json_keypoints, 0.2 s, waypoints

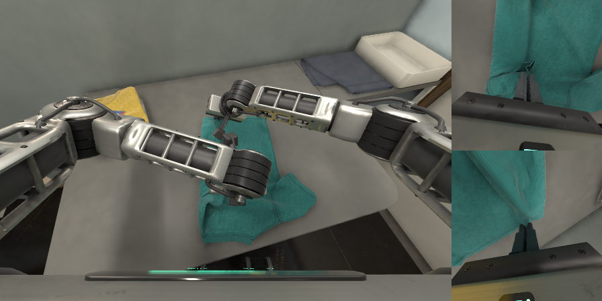R 560 27 815, 49 31 -81, -1 94 35, 3. L 298 -15 828, 29 9 -95, 0 -100 -9, 4. Base. Head 0 56. Camera 111 0 1278, 56 0 -83, 0 -100 0
{"right": {"points": [501.2, -10.4, 912.6, 560.5, 16.0, 811.1, 560.3, 37.2, 819.0]}, "left": {"points": [263.2, -25.2, 942.0, 298.1, -26.8, 826.6, 298.1, -3.1, 828.7]}, "base": [0.0, 0.0, 0.000], "head": [-0.001, 0.980]}

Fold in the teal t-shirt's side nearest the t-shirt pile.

{"right": {"points": [500.8, -13.5, 910.1, 560.4, 14.9, 809.4, 560.3, 34.1, 816.8]}, "left": {"points": [260.5, -34.8, 936.6, 296.3, -35.0, 821.6, 296.3, -14.0, 823.5]}, "head": [-0.001, 0.978]}
